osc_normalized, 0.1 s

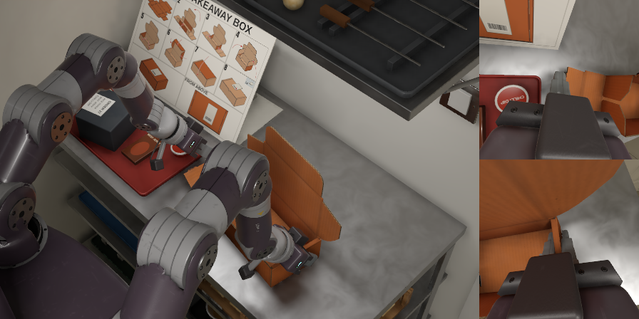R 535 -115 33, 60 -10 -79, -16 -99 1, 14. L 590 242 32, 53 -31 -79, -16 -95 26, 0. Base. Camera -163 -623 1311, 46 47 -75, 71 -70 0

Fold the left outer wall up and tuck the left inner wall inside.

[0.000, 0.000, 0.000, 0.000, 0.000, 0.000, 0.76, -0.009, -0.050, 0.063, -0.020, 0.000, 0.001, 0.77, 0.000, 0.000, 0.000]
